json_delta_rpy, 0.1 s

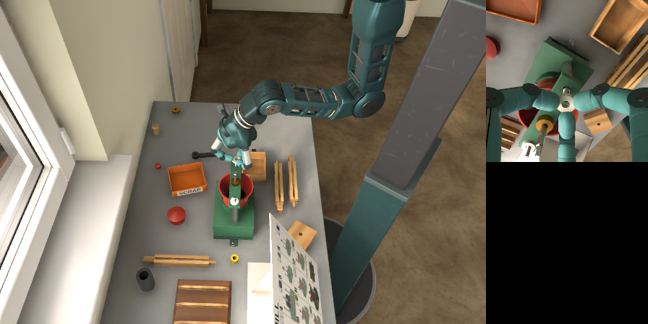R 252 200 194, 0 0 -100, -81 -58 0, 16, tips 0 -18 136, 14 8 136, -13 7 137. Base. Camera -158 759 1042, 36 -52 -78, -80 -60 3

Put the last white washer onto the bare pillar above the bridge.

{"arm": {"position": {"x": 0.3, "y": 0.2, "z": -1.2}, "grip": 0.01}}
